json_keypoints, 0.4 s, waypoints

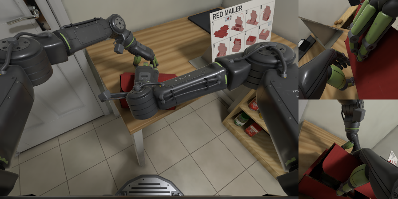R 470 24 911, 43 -2 -90, 90 -3 43, 95, tips 15 -9 124, 21 100 126, 4 102 126, -12 98 122, -28 98 105. L 578 17 871, -7 -1 -100, -7 100 0, 36, tips 14 -21 124, 21 -72 125, 4 -73 125, -13 -73 121, -27 -75 110. Base. Head 0 54. Camera 97 0 1326, 58 0 -81, 0 -100 0
{"right": {"points": [418.6, 26.6, 1019.3, 418.0, 26.2, 886.3, 521.6, 22.6, 935.2], "thumb": [14.5, -8.8, 124.0], "index": [21.0, 100.1, 125.9], "middle": [4.0, 101.5, 125.6], "ring": [-12.3, 98.3, 121.6], "little": [-28.0, 98.4, 105.2]}, "left": {"points": [586.3, 17.8, 990.5, 576.0, 45.1, 870.8, 580.1, -11.1, 870.9], "thumb": [14.5, -20.9, 124.0], "index": [21.1, -71.9, 125.4], "middle": [3.7, -72.6, 125.1], "ring": [-12.5, -72.9, 121.5], "little": [-27.1, -75.1, 109.5]}, "base": [0.0, 0.0, 0.000], "head": [0.000, 0.944]}

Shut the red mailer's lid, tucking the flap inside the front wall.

{"right": {"points": [442.5, 24.7, 1017.6, 441.3, 25.2, 889.2, 526.7, 21.8, 920.7], "thumb": [15.5, 0.8, 126.5], "index": [21.0, 95.1, 126.9], "middle": [4.0, 98.7, 125.3], "ring": [-12.4, 95.3, 121.6], "little": [-28.0, 96.5, 106.2]}, "left": {"points": [585.5, 16.9, 990.2, 574.6, 44.9, 870.6, 578.8, -12.2, 870.5], "thumb": [18.3, -20.0, 125.0], "index": [21.2, -71.8, 125.5], "ring": [-12.5, -73.4, 121.5], "little": [-27.0, -75.3, 109.5]}}
